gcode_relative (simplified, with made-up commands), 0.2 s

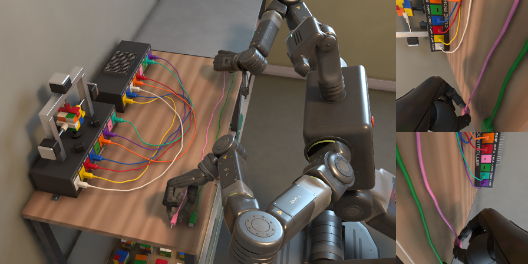R 465 -330 29, 5 -77 -64, 100 7 0, 1, tips 15 34 124, 16 58 125, 7 44 72, -10 40 65, -21 39 58. L 470 353 29, 5 77 -64, -100 7 0, 1, tips 15 -36 124, 16 -60 125, 6 -44 73, -10 -40 65, -21 -39 59. Base. Camera 275 922 930, 16 -69 -70, -97 -23 0

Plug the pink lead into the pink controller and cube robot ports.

T1 G91 G1 X14.1 Y7.4 Z22.3 A0.3 B-0.3 C8.8 S0.0
T1 M100 (thumb) 0.0 1.0 -0.2
T1 M100 (middle) 0.0 0.1 -1.6
T1 M100 (ring) 0.0 0.0 -1.7
T2 G91 G1 X13.2 Y-18.0 Z22.3 A-0.2 B0.1 C-9.0 S0.0
T2 M100 (thumb) 0.5 -1.9 -1.0
T2 M100 (index) 0.5 2.1 -1.0
T2 M100 (middle) 0.0 -0.1 -1.5
T2 M100 (ring) 0.0 0.0 -1.3
T2 M100 (little) 0.5 0.4 -1.1
